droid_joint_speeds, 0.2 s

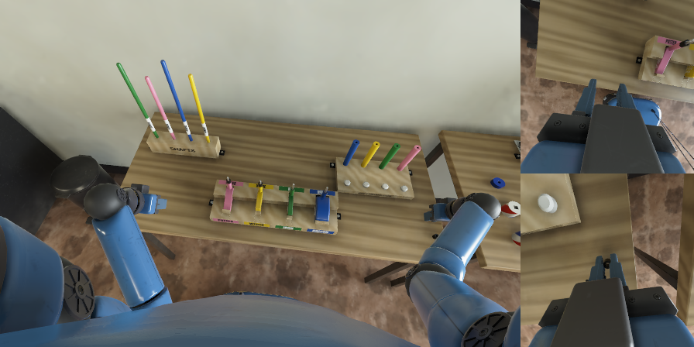R joints 42 23 63 10 -75 -44, 500 -545 31, 26 0 -97, 0 -100 0, 13. L joints 33 -13 134 13 -99 -28, 378 349 189, 41 0 -91, 0 -100 0, 40. Torso joints 641. Base. Camera 98 7 872, 52 6 -85, 11 -99 0

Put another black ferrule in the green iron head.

[-0.34, -0.43, 0.97, -0.08, -0.48, 0.40, 1.00, 0.00, 0.00, 0.00, 0.00, 0.00, 0.00, 0.58, 0.000, 0.000, 0.000, 0.00]
